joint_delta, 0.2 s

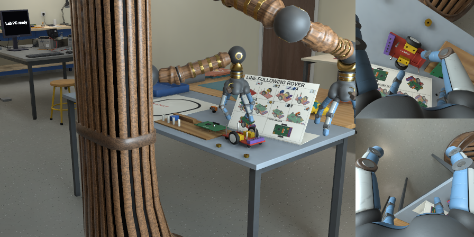R joints 91 70 -108 94 68 -75 -80, 513 -630 968, 0 0 -100, 0 100 0, 195, tips 0 -110 179, 109 0 179, 0 109 179, -109 0 179. L joints -75 12 38 98 -8 -107 15, 475 -113 911, 1 -1 -100, -94 34 -1, 73, tips 0 36 179, 146 0 157, 0 -57 179, -144 0 159. Torso joints 562. Base. Camera -1030 -1512 1467, 61 74 -27, 77 -64 -1

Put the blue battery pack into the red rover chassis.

R500500500499500500499500 L521456497546527482421487t500498500i500500500m500512500r498500499 B500500500
